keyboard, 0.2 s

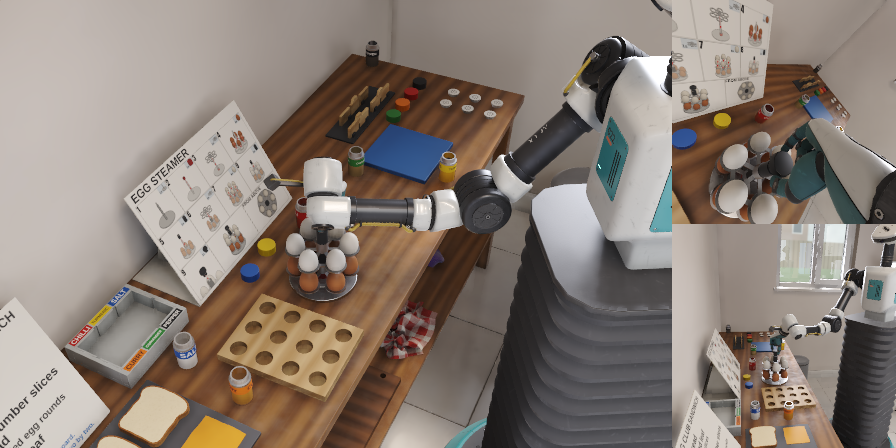R -47 1083 1222, 0 100 -1, 3 1 100, 23, tips 14 20 124, 15 72 125, 7 44 63, -10 41 56, -22 41 51. Base. Camera 1268, -1 67 74, 100 1 0

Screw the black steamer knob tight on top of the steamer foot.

> q22 z4 thumb 0 -1 0 index 0 1 0 middle 0 -1 2 ring 0 0 1
